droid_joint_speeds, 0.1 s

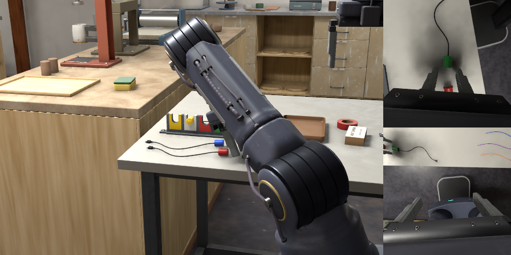R joints -58 33 -12 65 -7 97 47, 370 73 285, 0 0 -100, 0 -100 0, 110. L joints 32 45 25 65 -17 81 -118, 530 330 23, -14 -38 -92, -94 35 0, 38. Torso joints 448. Camera -655 262 476, 94 15 -31, 15 -99 -1

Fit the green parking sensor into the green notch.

[0.00, 0.00, 0.00, 0.00, 0.00, 0.00, 0.00, 0.00, -0.01, 0.03, 0.00, 0.02, -0.01, -0.05, 0.02, 0.66, 0.000]
